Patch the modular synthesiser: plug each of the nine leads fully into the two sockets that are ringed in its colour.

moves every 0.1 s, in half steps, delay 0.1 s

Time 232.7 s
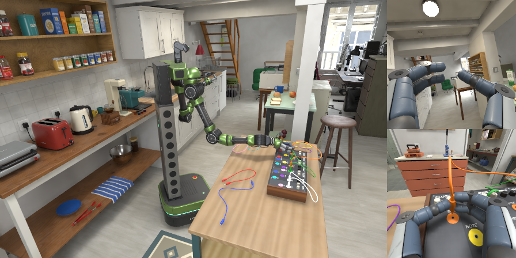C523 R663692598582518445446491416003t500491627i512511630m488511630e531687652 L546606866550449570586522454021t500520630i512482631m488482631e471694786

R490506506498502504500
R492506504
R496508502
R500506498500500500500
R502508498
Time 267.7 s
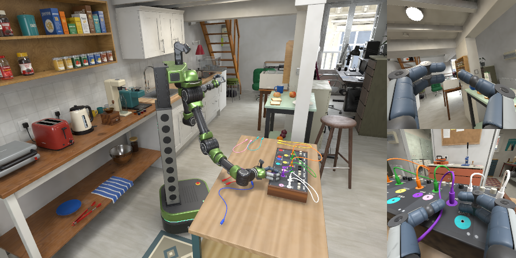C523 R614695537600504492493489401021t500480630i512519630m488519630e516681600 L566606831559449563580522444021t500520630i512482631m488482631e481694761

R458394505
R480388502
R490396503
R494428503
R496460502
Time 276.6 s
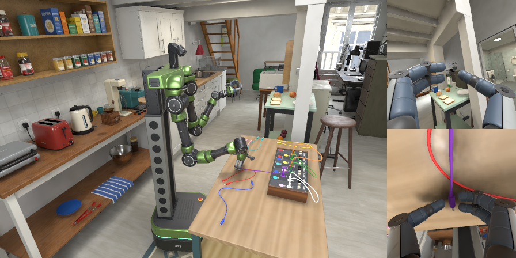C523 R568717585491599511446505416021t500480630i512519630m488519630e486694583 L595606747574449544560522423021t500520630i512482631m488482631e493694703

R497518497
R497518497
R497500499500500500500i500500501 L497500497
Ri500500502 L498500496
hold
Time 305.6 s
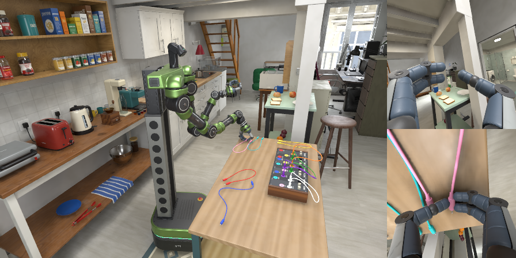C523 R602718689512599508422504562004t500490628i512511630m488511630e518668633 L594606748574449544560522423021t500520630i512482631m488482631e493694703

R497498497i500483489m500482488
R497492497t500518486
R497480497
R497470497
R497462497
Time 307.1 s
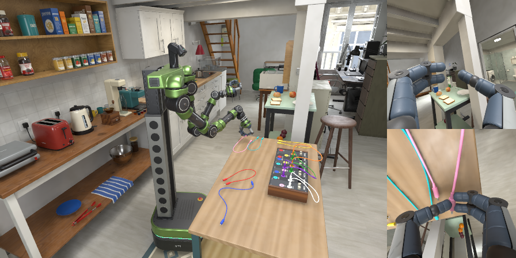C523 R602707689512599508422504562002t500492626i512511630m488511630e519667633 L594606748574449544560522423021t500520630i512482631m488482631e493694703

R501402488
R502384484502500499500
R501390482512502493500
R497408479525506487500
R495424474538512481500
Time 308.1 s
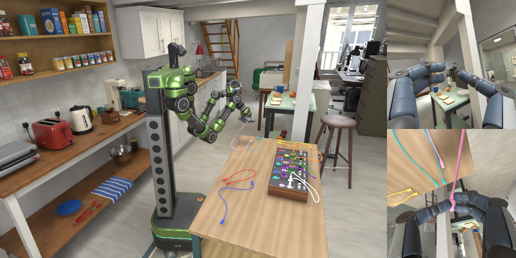C523 R602670678534582546431488572002t500492626i512511630m488511630e516676621 L594606748574449544560522423021t500520630i512482631m488482631e493694703

R485418393570532484500
R482422381570532486500
R482428370570534491500
R482434361569536493500
R483442352567538499500
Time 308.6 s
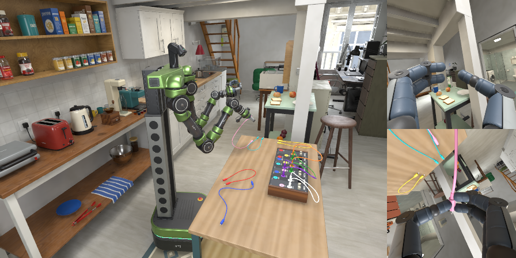C523 R600653655554549569446458573002t500492626i512511630m488511630e509685604 L594606748574449544560522423021t500520630i512482631m488482631e493694703

R485450347566540501500
R487458342565542504500
R491466340564544507500
R492476339563544509500
R494486339564544511500
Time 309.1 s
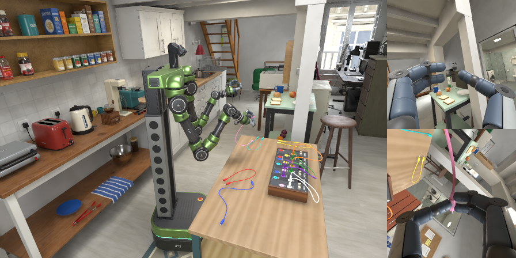C523 R598644624573519565468426558002t500492626i512511630m488511630e500690590 L594606748574449544560522423021t500520630i512482631m488482631e493694703

R497496340563544514500
R499502341564542516500
R503508343564542516500
R504512345564542516500
R504516345565540517500
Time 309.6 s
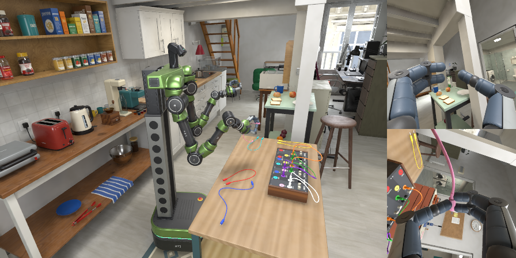C523 R599643592589502545489404526002t500492626i512511630m488511630e493692581 L594606748574449544560522423021t500520630i512482631m488482631e493694703

R505518347565538517500
R511526353567536518500
R519534360568532520500
R525546369569530522500
R530554375570526524500
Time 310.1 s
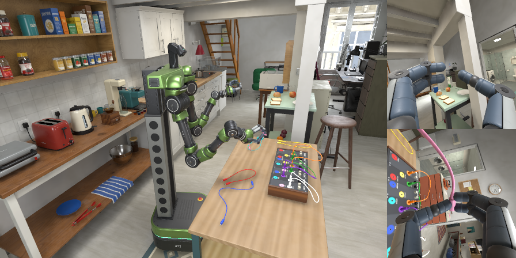C523 R602648562597499522504402480002t500492626i512511630m488511630e493691574 L594606748574449544560522423021t500520630i512482631m488482631e493694703

R532558379570524526500
R533560382570522526500
R533560382570520526500
R532560385570520526500
R533558387570518526500
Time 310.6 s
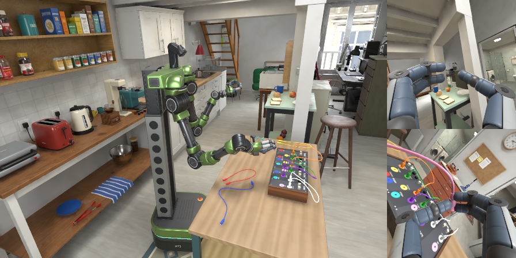C523 R609660538599509509513426434002t500492626i512511630m488511630e498688565 L594606748574449544560522423021t500520630i512482631m488482631e493694703

R532556390571516523500
R529558393574514513500
R523562403574510504500
R511572427570508500500
R500580452562504497500
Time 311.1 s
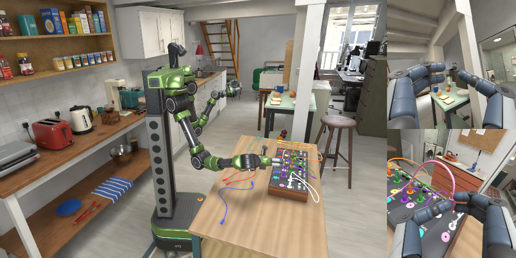C523 R615672518599515508512469406002t500492626i512511630m488511630e503682554 L594606748574449544560522423021t500520630i512482631m488482631e493694703

R490588474545500493500
R487592486527500488500
R490586493513500490500
R494574496
R498548496
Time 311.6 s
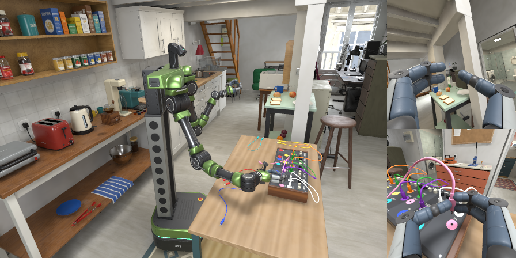C523 R614689515599507510511489401002t500492626i512511630m488511630e502683553 L594606748574449544560522423021t500520630i512482631m488482631e493694703

R499528498
hold
R499506498500500500500
hold
hold
hold
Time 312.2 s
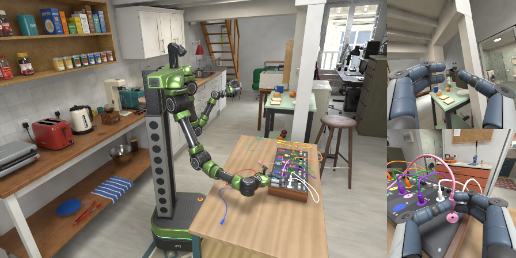C523 R614692515599507510511489401002t500492626i512511630m488511630e502683553 L594606748574449544560522423021t500520630i512482631m488482631e493694703

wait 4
R501504497
hold
hold
hold
R498504496
R498508496
R496512495502500499500
R496516495
R498516495
R503514497
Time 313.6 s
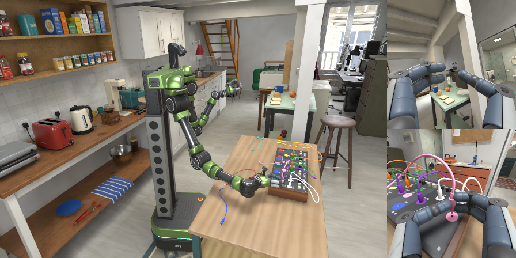C523 R613693515599507510511489401002t500492626i512511630m488511630e502683553 L594606748574449544560522423021t500520630i512482631m488482631e493694703

R505512498
R505512498
R504514498
R501516497
hold
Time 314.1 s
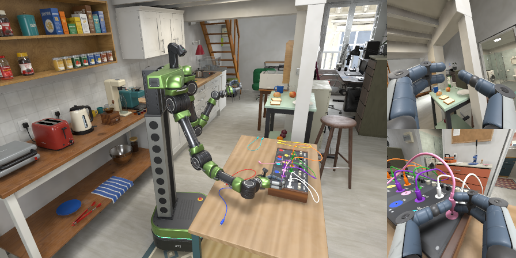C523 R614695515599507510511489401002t500492626i512511630m488511630e503682552 L594606748574449544560522423021t500520630i512482631m488482631e493694703

hold
hold
hold
hold
R501512497
R503514497
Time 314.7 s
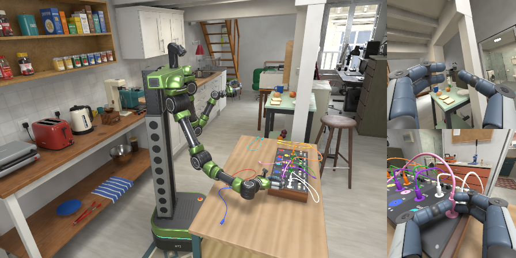C523 R614696515599507510511489401002t500492626i512511630m488511630e503682552 L594606748574449544560522423021t500520630i512482631m488482631e493694703

R503516497
R503514497
R501514497
hold
hold
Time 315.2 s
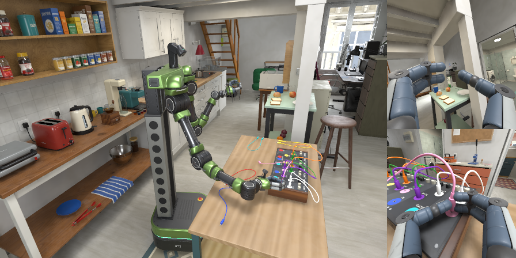C523 R614697515599507510511489401002t500492625i512511630m488511630e503682552 L594606748574449544560522423021t500520630i512482631m488482631e493694703

hold
hold
R500514496
R498518496
R498524496
R498528496
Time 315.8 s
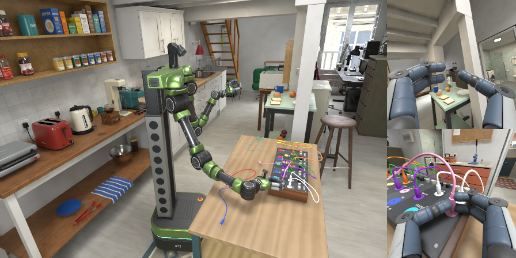C523 R614697515599507510511489401002t500492626i512511630m488511630e503682552 L594606748574449544560522423021t500520630i512482631m488482631e493694703

R497530497
R497532497
R495536498
R494540496
R494544496
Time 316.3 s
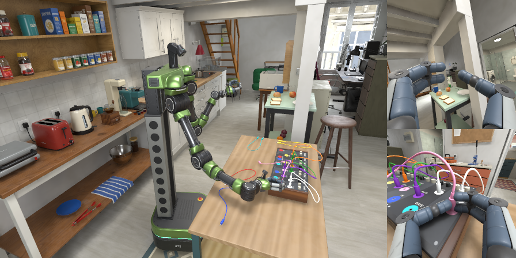C523 R615698515599506510511487401002t500492626i512511630m488511630e504681551 L594606748574449544560522423021t500520630i512482631m488482631e493694703

R496548495
R501508493500500500500 L501500493
hold
hold
R499508494 L501498493
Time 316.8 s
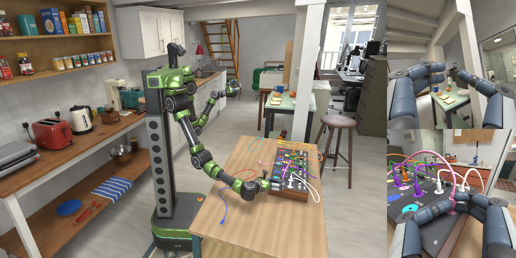C523 R615698515599506510511486402002t500492626i512511630m488510630e504681551 L594606748574449544560522423021t500520630i512482631m488482631e493694703

hold
hold
hold
R498502496500500500500
hold
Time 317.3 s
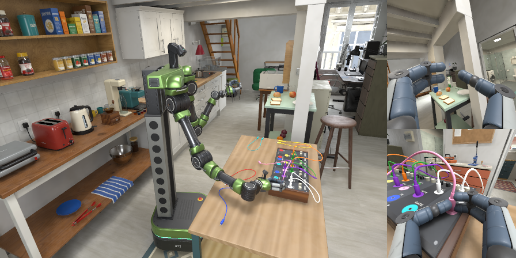C523 R615698515599506510511486402002t500492626i512511630m488510630e503681551 L594606748574449544560522423021t500520630i512482631m488482631e493694703

hold
hold
R498502496500500500500
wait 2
R499502498
Ri500482489
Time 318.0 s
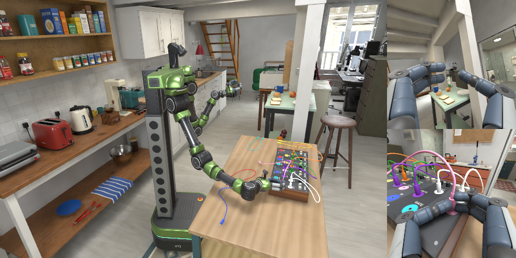C523 R615698514599506510511485402002t500492626i512511630m488511630e503681552 L594606748574449544560522423021t500520630i512482631m488482631e493694703

Rt500515489i500485491m500485490
Rt500504497i500494496m500494496
Rt500492503i500504500m500505500
Rt500489504i500507501m500508501
Rt500488504i500508501m500509501
